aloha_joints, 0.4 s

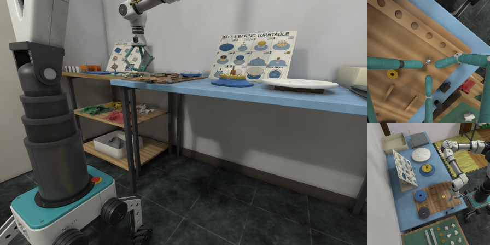R joints 106 21 -104 119 91 -76 3, 489 45 807, 0 0 -100, -7 100 0, 27, tips 0 -20 167, 17 10 167, -18 10 167. Torso joints 247. Base. Camera -245 -678 879, 81 49 -33, 52 -85 2
[1.855, 0.360, -1.820, 2.073, 1.595, -1.334, 0.052, 0.16, 0.000, -0.020, 0.167, 0.017, 0.010, 0.167, -0.018, 0.010, 0.167, 0.247, 0.000, 0.000, 0.000]

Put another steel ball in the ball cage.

[1.827, 0.356, -1.866, 2.070, 1.544, -1.298, 0.061, 0.16, 0.000, -0.020, 0.167, 0.018, 0.010, 0.167, -0.018, 0.010, 0.167, 0.247, 0.000, 0.000, 0.000]
